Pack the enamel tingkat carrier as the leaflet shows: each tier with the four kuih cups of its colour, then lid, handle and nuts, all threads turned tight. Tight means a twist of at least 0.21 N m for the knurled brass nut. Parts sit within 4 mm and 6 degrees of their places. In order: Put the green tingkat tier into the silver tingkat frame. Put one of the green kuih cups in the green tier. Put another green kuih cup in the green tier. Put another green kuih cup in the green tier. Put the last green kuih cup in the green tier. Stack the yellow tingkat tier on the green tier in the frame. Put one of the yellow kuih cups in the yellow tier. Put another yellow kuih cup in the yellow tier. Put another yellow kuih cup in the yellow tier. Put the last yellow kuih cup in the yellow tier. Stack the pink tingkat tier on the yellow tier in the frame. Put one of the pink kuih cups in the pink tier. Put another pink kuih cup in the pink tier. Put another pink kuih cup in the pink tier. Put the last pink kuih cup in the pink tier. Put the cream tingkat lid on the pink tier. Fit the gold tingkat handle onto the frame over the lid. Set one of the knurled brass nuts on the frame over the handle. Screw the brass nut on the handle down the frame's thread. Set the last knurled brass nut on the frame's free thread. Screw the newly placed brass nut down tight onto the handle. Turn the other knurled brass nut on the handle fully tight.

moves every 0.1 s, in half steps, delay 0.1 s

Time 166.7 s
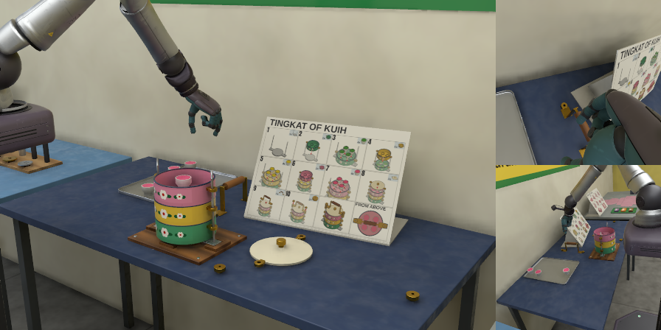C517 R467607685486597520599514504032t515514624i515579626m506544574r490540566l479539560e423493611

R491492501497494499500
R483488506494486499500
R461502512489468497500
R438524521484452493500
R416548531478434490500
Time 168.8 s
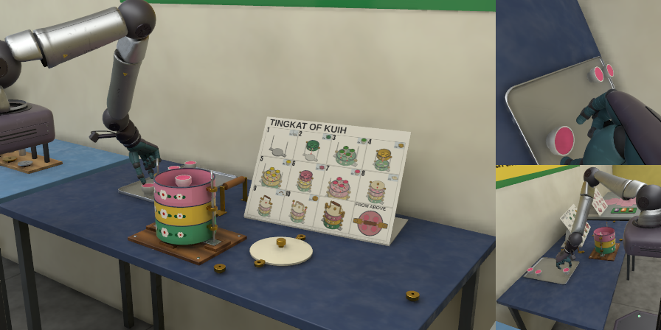C517 R420649701525596487524507597032t515514624i515579626m506544574r490540566l479539560e430523638

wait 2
R500512496e504518500
R500526496499498498500e507530500
R500538496
R501540497
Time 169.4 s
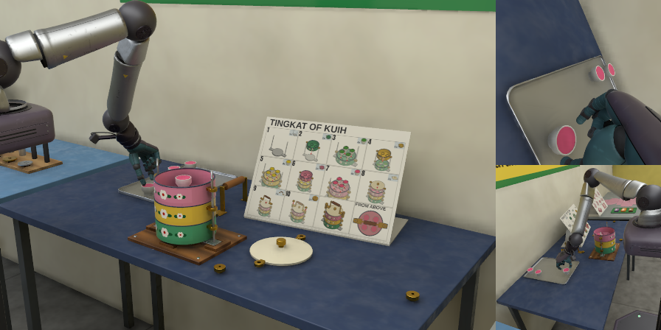C517 R420650701525596487524507597032t515514624i515579626m506544574r490540566l479539560e431525637

R499528498
R499516498
hold
hold
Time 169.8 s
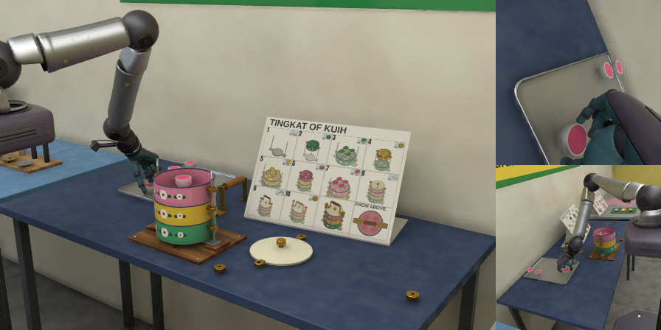C517 R420656701526596487523507597032t515514624i515579626m506544574r490540566l479539560e432530638

hold
R499498498t500505500i500495500
hold
Rt500505500i500494500
Rt500504500i500493500
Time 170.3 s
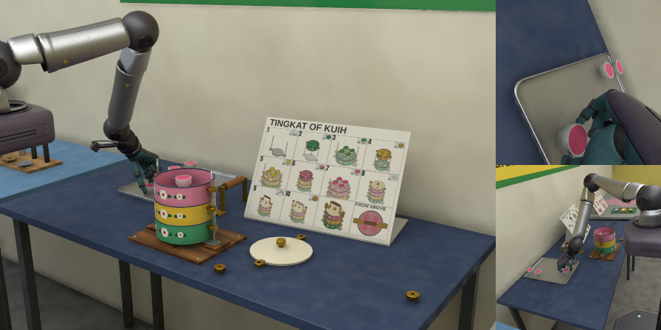C517 R420656701526596487523507597027t515517624i515576626m506544574r490540566l479539560e432531638

Rt500504500i500493500
Rt500502500i500496499
Rt500507499i501492498m500500499r500500498l500500498
Rt501512498i502488497m500500497r500500497
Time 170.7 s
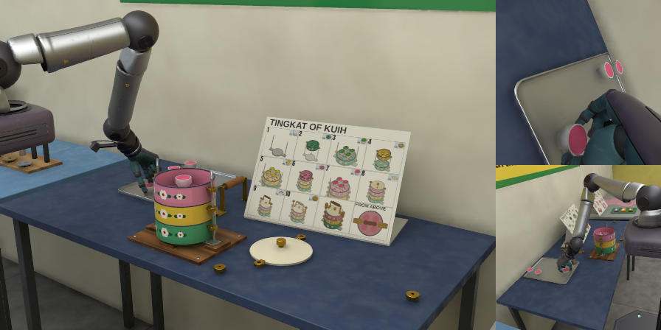C517 R420656701526596487523507597024t515519625i515572626m506544574r490540566l479539560e432531638

R499496498r500500497l501500497
R499484498t501513497i501488497m500500497r500500497
R501464497m500500497r500500497l501501497
R501432494m500500497r500500497e491436485
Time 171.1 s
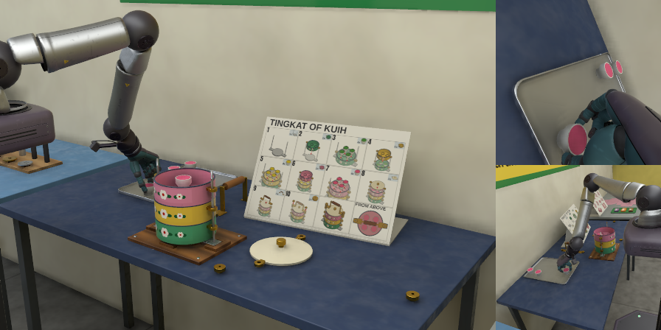C517 R420655701526596487523507597023t515520624i515571625m506544571r490540563l479539557e431530638

R506404487m500500497r500500497l500500498
R519382465500498500500i502487498m500500497r500500497l500500498
R533374440500496500500
R551384410500492500500m500500497r500501498l500501498e479378389
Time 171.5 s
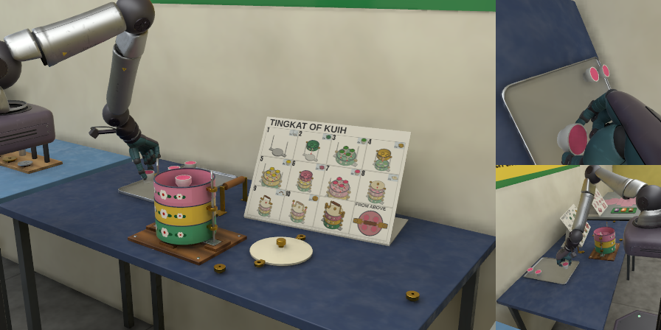C517 R421642699526596487523507597023t515520624i515572625m506544566r491540559l479540553e429517634

R564404386501490502500
R573422371501488502500
R578434363498488501500t500512498m500501499r499501499l500501499
R577438361498488501500
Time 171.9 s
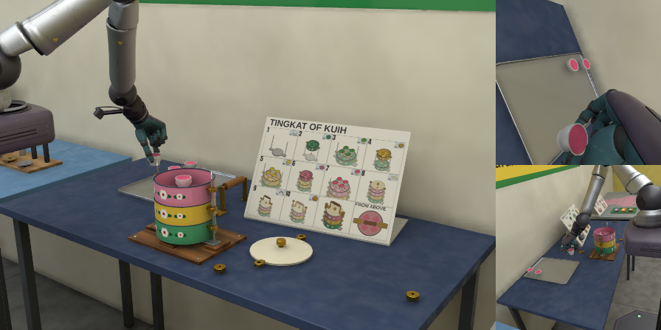C517 R431625683526596489518506598023t515520624i515572626m506544564r491541557l479541552e426499614

R577440361498488501500
R577440361500488500500r500502499
R579442360500488500500
R579442360500488500500
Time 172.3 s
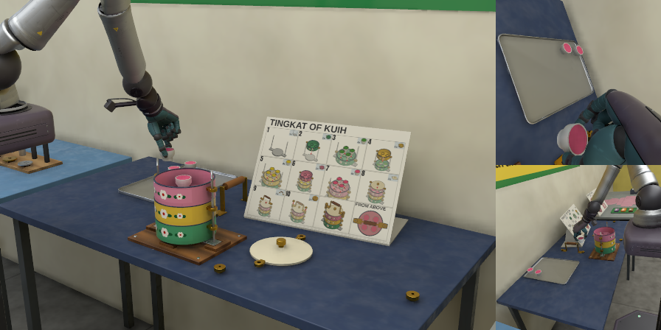C517 R443615661527596491511507599023t515520624i515572626m506545563r490542556l478541551e419490590

R579442360500488500500e437482386
R579442360500488500500e438488399
R576450364500488500500
R570484373500490500500
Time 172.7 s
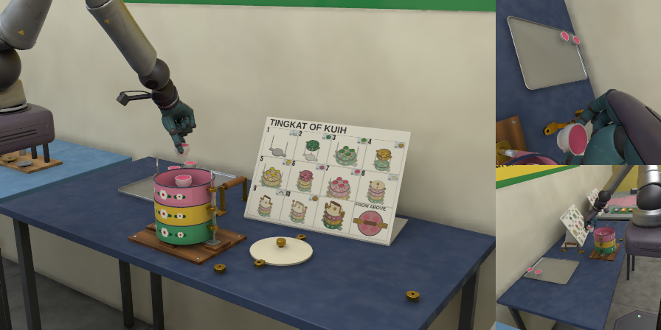C517 R457606639528596493504507600023t515520624i515572626m506545563r490543556l478541551e410486570

R561522390500490500500
R542564420
R527586453498496501500
R511584479
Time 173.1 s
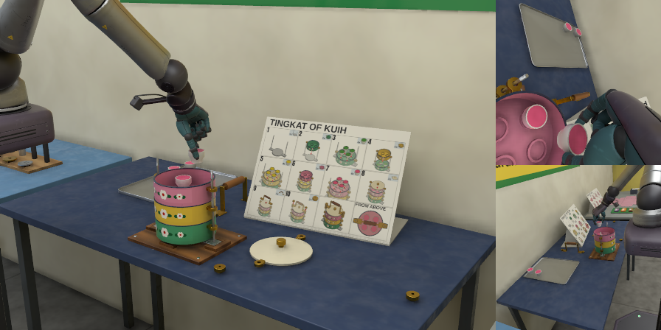C517 R467607620528596495498506600023t515520624i515572626m506545563r490543556l478541551e407492558

R501568494
R497540499
hold
hold
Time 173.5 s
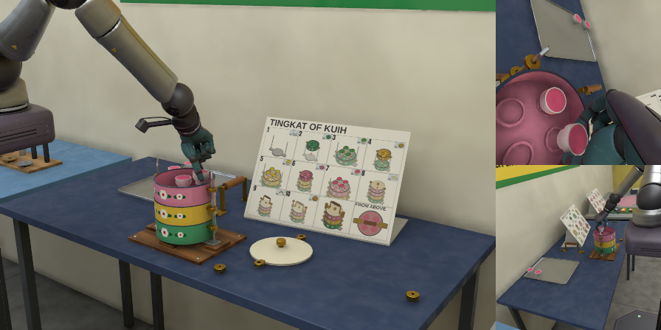C517 R469619617527596494497507600023t515520624i515572626m506545563r490543556l478541551e413501555

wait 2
R498498501
R498500501
R500510500
R501520502
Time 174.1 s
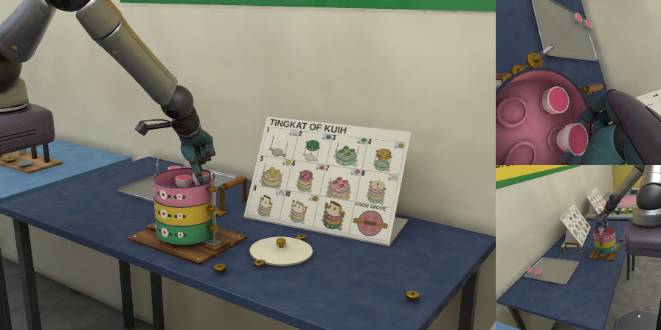C517 R469620617527596494497507600023t515520624i515572626m506545563r490543556l478541551e413502555

R501528502
R498526501
R497518499
hold
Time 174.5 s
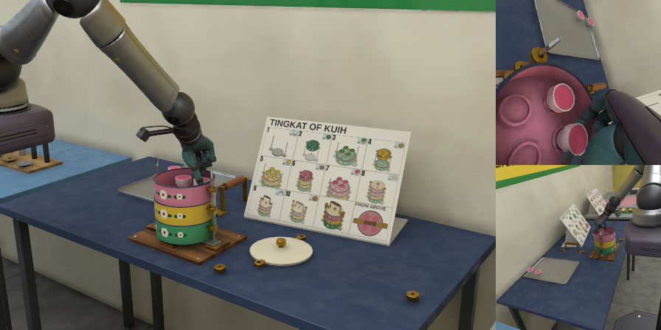C517 R469624617527596494497507600023t515520624i515572626m506545563r490543556l478541551e415505555

hold
R498500501
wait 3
Rt501509499i501490498
R497496499t500503500i500497500
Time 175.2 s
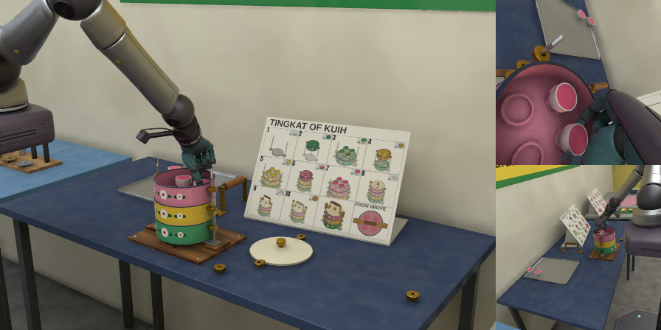C517 R469625617527596494497507600023t515520624i515571626m506545563r490543556l478541551e416506555

R497482499t500499500i500501500
R497462502t500497500i500503500
R496430512t500495500i500505500
R491408531501500502500t500494500i500508500m500499505r500498504l500500503
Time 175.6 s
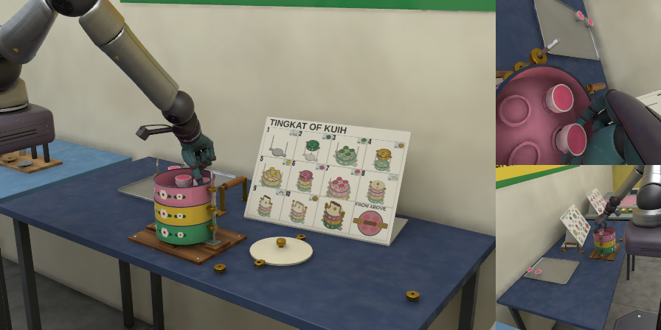C517 R469622617527596494498507600027t515517624i515574626m506545563r490543556l478541551e415504555

R481414573502502508500t500498500i500505500m500498507l500499503
R470438615501504513500m500499507r500498507l501498506
R463478647502506518500m500500506l500499504
R460508661502506518500i500499499r500500504l500500503
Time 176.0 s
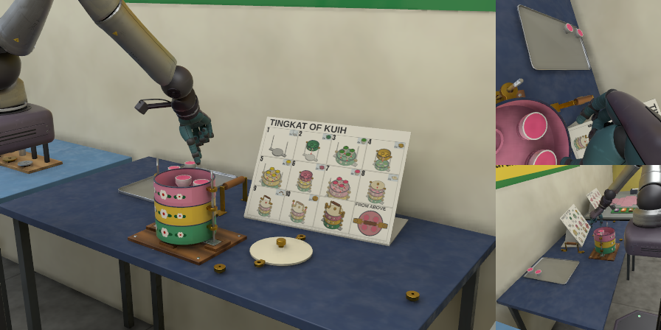C517 R466609629523597494499506600032t515514624i515580626m506543571r490540562l479540556e412494562

R458528664503506517500r500500502l500500502
R458536664503506517500m500500501r500500502
R457538663503506517500
R456540665503506517500r500500501l501500501
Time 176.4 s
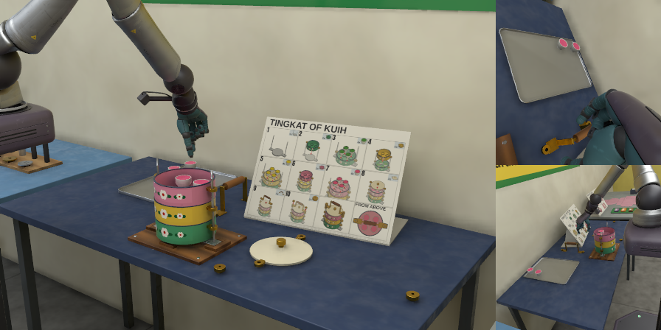C517 R460613656513599495501505600032t515514624i515579625m506543574r490540565l478540558e421494581

R455538664503506517500
R455540664503506517500e527540643
R457538663503506517500
R457538663503506517500
